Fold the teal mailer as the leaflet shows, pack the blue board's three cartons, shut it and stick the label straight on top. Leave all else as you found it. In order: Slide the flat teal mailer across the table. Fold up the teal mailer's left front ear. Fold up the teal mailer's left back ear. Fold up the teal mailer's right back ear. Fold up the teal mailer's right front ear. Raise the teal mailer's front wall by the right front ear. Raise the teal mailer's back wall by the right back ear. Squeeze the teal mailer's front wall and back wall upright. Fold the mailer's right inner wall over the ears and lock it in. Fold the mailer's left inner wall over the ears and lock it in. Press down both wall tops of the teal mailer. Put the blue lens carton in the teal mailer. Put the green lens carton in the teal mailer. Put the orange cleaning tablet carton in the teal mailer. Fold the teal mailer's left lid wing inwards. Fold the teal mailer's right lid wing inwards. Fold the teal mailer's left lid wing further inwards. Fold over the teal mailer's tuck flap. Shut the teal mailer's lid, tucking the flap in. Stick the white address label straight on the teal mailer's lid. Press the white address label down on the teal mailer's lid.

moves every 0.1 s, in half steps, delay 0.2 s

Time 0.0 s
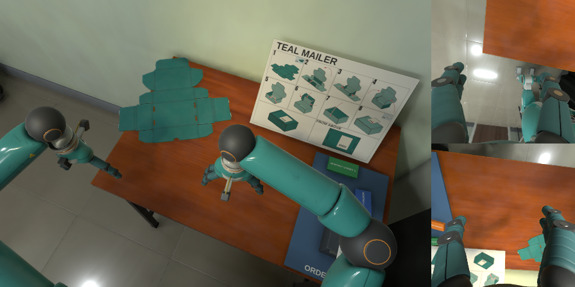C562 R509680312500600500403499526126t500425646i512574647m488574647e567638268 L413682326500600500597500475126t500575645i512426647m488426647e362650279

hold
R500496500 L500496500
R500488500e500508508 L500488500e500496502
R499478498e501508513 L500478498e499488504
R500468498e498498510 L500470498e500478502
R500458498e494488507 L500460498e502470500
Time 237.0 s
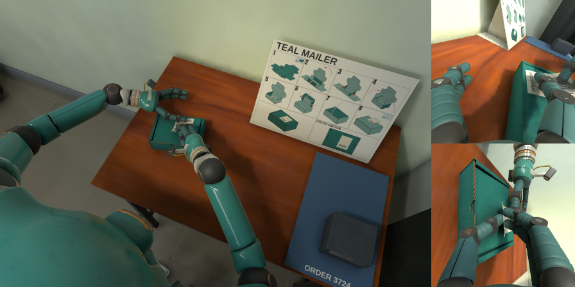C562 R471701365457546578513418555000t500494645i512507646m488507646e522693252 L471709395596528496503478402110t500564646i512437647m488437647e363680346

L500516500500498502500
hold
Lt500497501
L499512498t500496501
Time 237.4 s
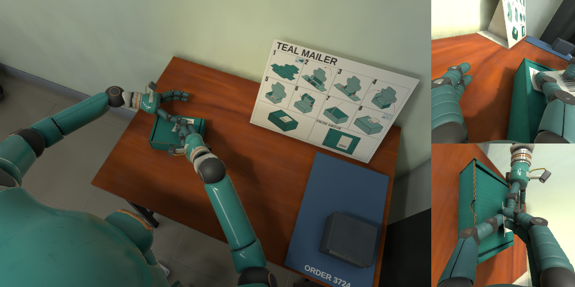C562 R471701365457546578513418555000t500494645i512507646m488507646e522693252 L471711396596527497503476403113t500567645i512437647m488437647e364680345

Rt500508496i500493497m500493497
R500498502496500499500t500503499i500498499m500497499 Lt500495502
R501498504490500498500t500499500i500501500m500501500 Lt500495502
R501496506486500497500t500498500i500502500m500502500 Lt500494502
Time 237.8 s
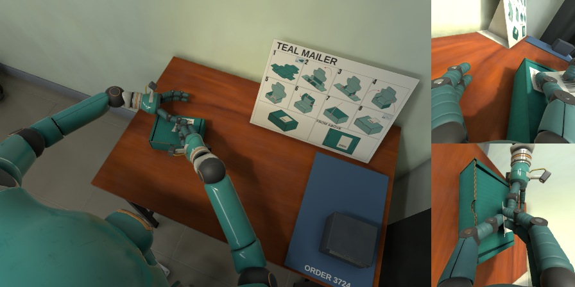C562 R471701365457546578513418556000t500494645i512507646m488507646e522693252 L471711395596527496503476403113t500566645i512437647m488437647e364680345

R500496508484502496500t500496500i500503500m500504500
R501498506484502498500t500495500i500504500m500505500 Lt500494501
R501498504488500497500t500488500i500509500m500509500
R499500494492500498500t500487500m500508500 Lt500494501
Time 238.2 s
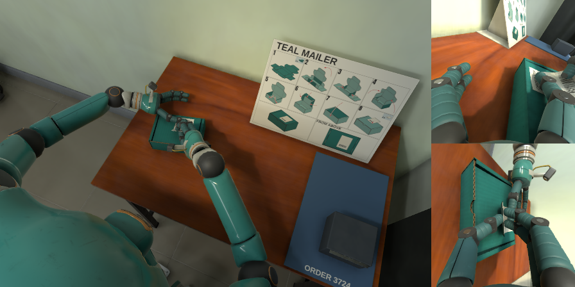C562 R471701366459555573512424564001t500491645i512509646m488509646e522690257 L471711395596527496503475403112t500566645i512437647m488437647e364680345

R496500481t500488500 Lt500494501
R494500474t500492500 Lt500493502
R495496470 Lt500490502
R498486475t500498500 Lt500488503
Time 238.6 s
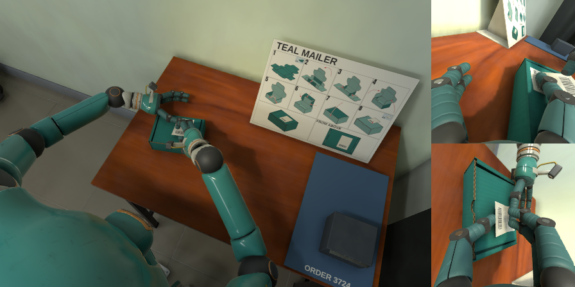C562 R471701364460558571511427567022t500478645i512517646m488517646e523690257 L471711395596527496503475403115t500569644i512437647m488437647e363681345

R500480484t500500501 Lt500487503
R503486495t500504500 Lt500488503
Rt500505500 Lt500489502
hold
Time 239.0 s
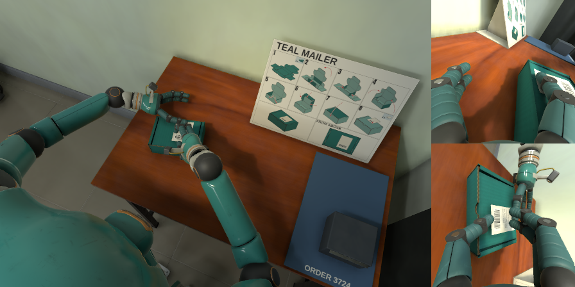C562 R471698359460558571511427567025t500476645i512518646m488518647e524691255 L471711395596527496503476403112t500565645i512437647m488437647e363680345

R501500502
hold
hold
hold
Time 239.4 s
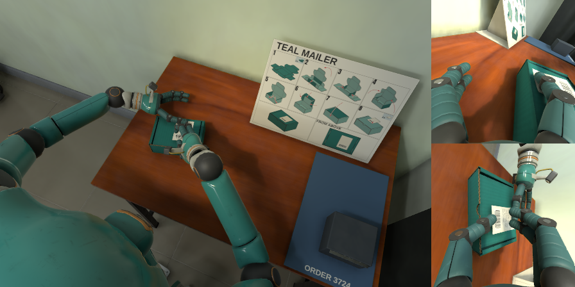C562 R471698359460558570511427567021t500480645i512518646m488518647e524691255 L471711395596527496503475403110t500564646i512437647m488437647e364680345

R501500504
hold
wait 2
R506500512 L497504503
R509500525 L497492503
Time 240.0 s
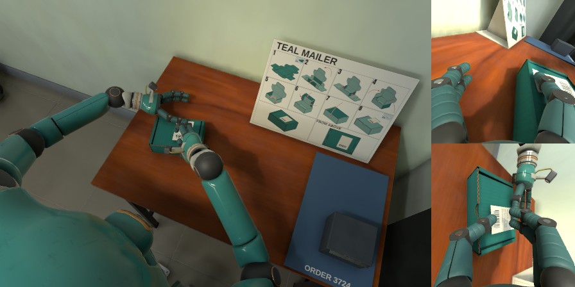C562 R471697360460558571511427567020t500480645i512518646m488518647e524690255 L471711395596527496503475403110t500564646i512437647m488437647e363680345

R512500536500498500500 L497484503
R512500538 L498480500t500497501
R514498538 L492486500t500504499
R513498540 L483494502t500507499
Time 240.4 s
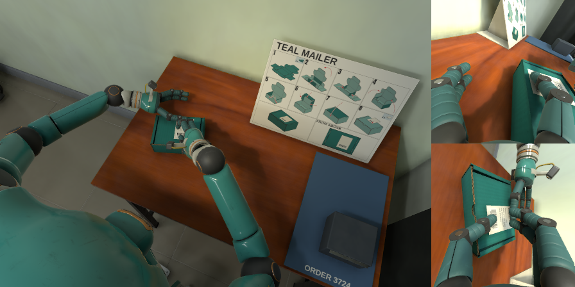C562 R473697365459558570511427567020t500480645i512518646m488518647e524688260 L471708395596528497503477403102t500556647i512437647m488437647e362679346

R513500540 L481500502500498500500t500507499
R512502538500498500500 L483504502t500505499
R510510529 L490514500
R508516520 L496522499
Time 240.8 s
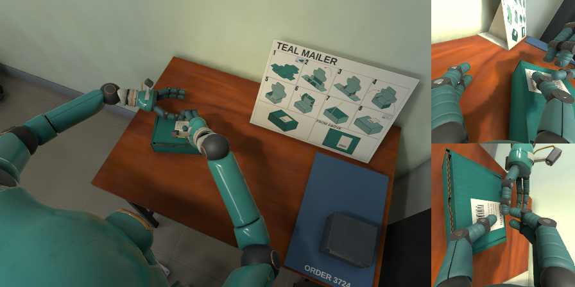C562 R475697374459558570510427567020t500480645i512518646m488518647e524684266 L468707395596528498504478403109t500562646i512437647m488437647e359678345

R503518513 L500526500
R503516507 L500526500
R501516502
R500514500 L499516498
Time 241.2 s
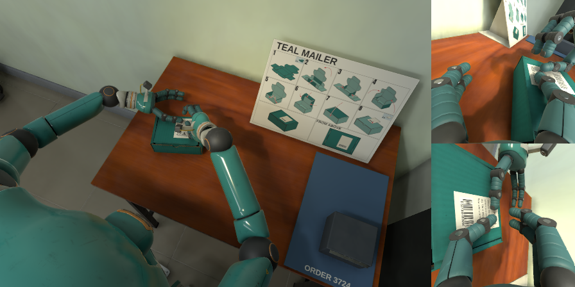C562 R476700378458558570510427567020t500481645i512518646m488518647e523683267 L467710396596528498504477403112t500565645i512437647m488437647e360680344

R500510500 Lt500497501
R500508502t500498501
Rt500497502 Lt500496501
Rt500496502
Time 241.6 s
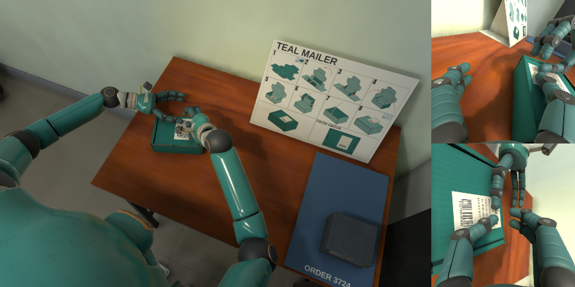C562 R476702378458558570510427567017t500484644i512518646m488518647e522683267 L467711396596527498504476403113t500566645i512437647m488437647e361680344

R500506500t500495502 Lt500495501
R500506492t500494502
R498508481t500493503
R498508473t500492503 Lt500495501
R497508469t500491503 Lt500494501
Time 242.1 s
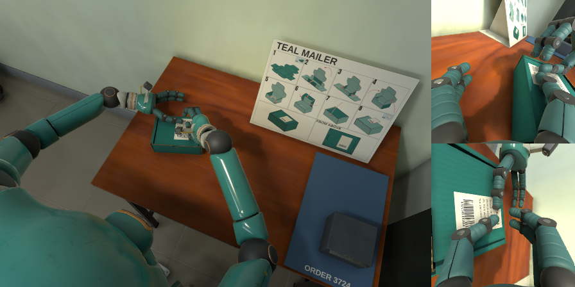C562 R476702376458558570510426567017t500484644i512518646m488518647e523684266 L467711396596527497504475403112t500566645i512437647m488437647e361680344

R497508467
R497510467t500490502
R497510469 Lt500494502
R497510467t500490502
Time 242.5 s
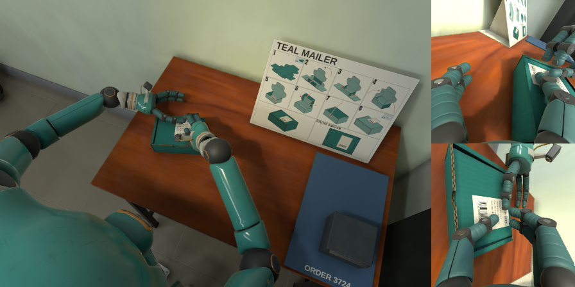C562 R476702370458558570510426567017t500484645i512518646m488518647e524687260 L467711396596527497504475403112t500565645i512437647m488437647e361680344

R497510467t500489503 Lt500493502
R497510469t500489503
R499510479t500489503
Rt500489503
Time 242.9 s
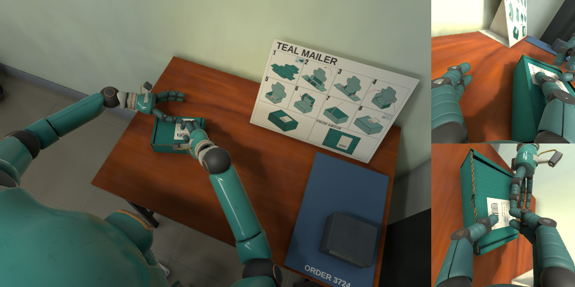C562 R475702363458558570510426567018t500482645i512518646m488518647e525690255 L467711396596527497504475403112t500565645i512437647m488437647e361680344

hold
Rt500488503 Lt500493501
R500508498t500484502i500504500m500504500 L500512500
R500494498t500473501i500512501m500512500 L500498500
R503478497t500471500m500512500 L498482501t500493501
R510468490t500474499i500509500 L488468507e477476509
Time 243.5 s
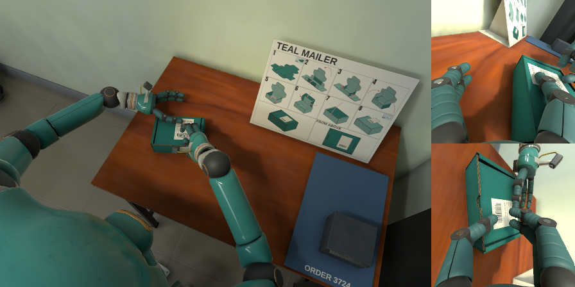C562 R475701362458558570510426567023t500480645i512520646m488520647e525690255 L467711395596527497504475403111t500564645i512437647m488437647e360680344

R519466480t500482499 L476460515t500499500
R535464463t500491499 L455462525t500504500
R549464450t500510501 L439464533t500505499
R556466443t500516501 L431466540t500505499
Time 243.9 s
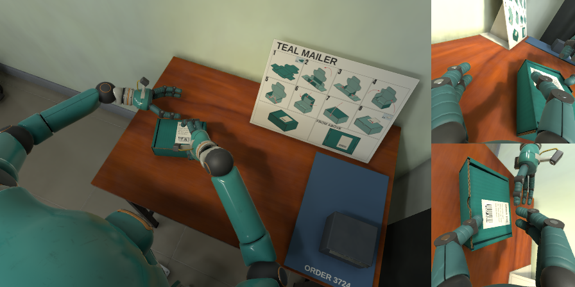C562 R478694359458558570510427567061t500452645i512530646m488530647e530688253 L463704398596528498504477403105t500559646i512437647m488437647e355675346

R554466443 L431468540
R549470450t500508500 L439472535
R540478462 L451478528
R523488479t500502500 L472486516
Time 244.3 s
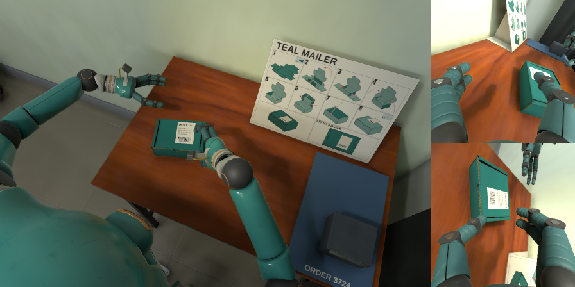C562 R490687348459558570510426567048t500466646i512530646m488530647e539685243 L449696405596528498504478403110t500564645i512437647m488437647e349670346

R508496494 L490496506
hold
hold
hold
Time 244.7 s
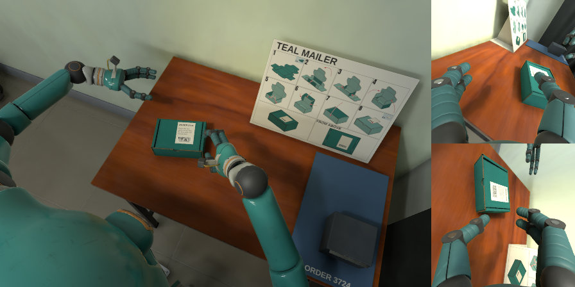C562 R494684344458558570510427567045t500468646i512530646m488530647e542684240 L443694408596528498504478403111t500564645i512437647m488437647e348668346

hold
R499502498
L502502499
Le498496501
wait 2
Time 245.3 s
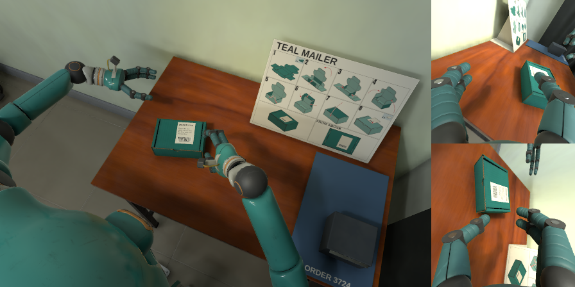C562 R494684343458558570510427567045t500468646i512530646m488530647e542684240 L444694408596528498504478403111t500564645i512437647m488437647e348668346

hold
hold
hold
hold
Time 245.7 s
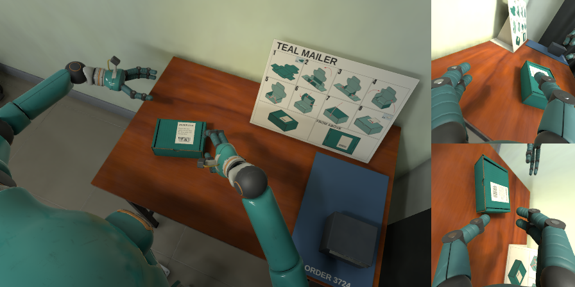C562 R494684343458558570510427567045t500468646i512530646m488530647e542684240 L444694408596528498504478403111t500564645i512437647m488437647e348668347

hold
hold
hold
hold
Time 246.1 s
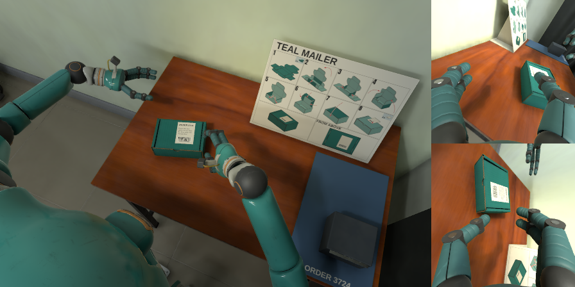C562 R494684343458558570510427567045t500468646i512530646m488530647e542684240 L444694408596528498504478403111t500564645i512437647m488437647e348668347

hold
hold
hold
hold
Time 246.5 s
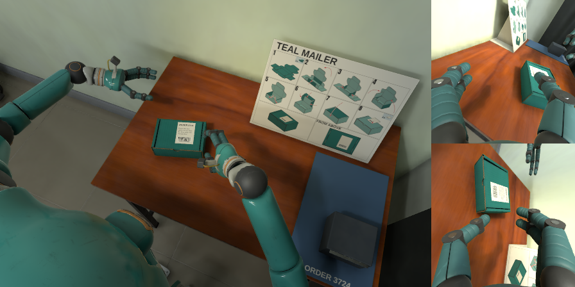C562 R494684343458558570510427567045t500468646i512530646m488530647e542684240 L444694408596528498504478403111t500564645i512437647m488437647e348668347

done
